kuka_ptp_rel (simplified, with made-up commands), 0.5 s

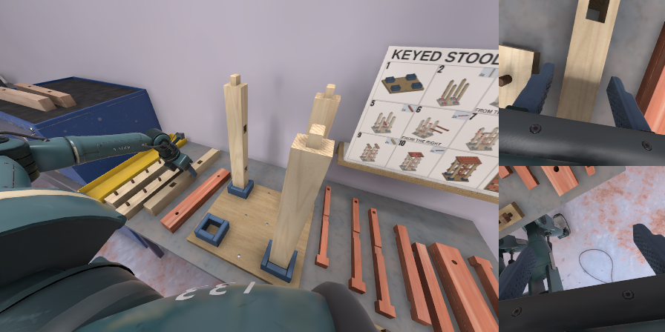R joints 47 135 -46 136 118 -77 23, 199 -430 255, -1 0 -100, -24 -97 0, 110. L joints 71 80 -90 89 -96 51 8, 473 498 52, 34 -2 -94, -5 -100 0, 61. Torso joints 298. Base. Head 25 41. Camera 106 36 534, 69 32 -65, 42 -91 0

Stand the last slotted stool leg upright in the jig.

L: PTP_REL {A1 -2.16, A2 -1.43, A3 -0.80, A4 -1.75, A5 -0.30, A6 -2.95, A7 0.02}
